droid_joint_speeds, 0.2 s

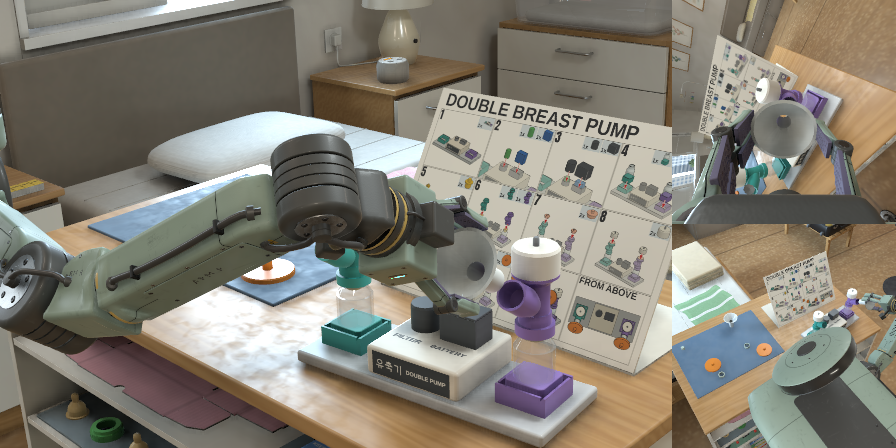R joints 105 83 -40 50 101 -96 10, 441 -652 222, 82 6 -57, -49 -43 -76, 73. Torso joints 619. Base. Camera -293 -1266 634, 63 69 -35, 72 -69 -5

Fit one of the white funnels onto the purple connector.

[-0.07, -0.02, -0.01, -0.14, -0.05, 0.04, -0.12, 0.47, 0.000, 0.000, 0.000, 0.00]
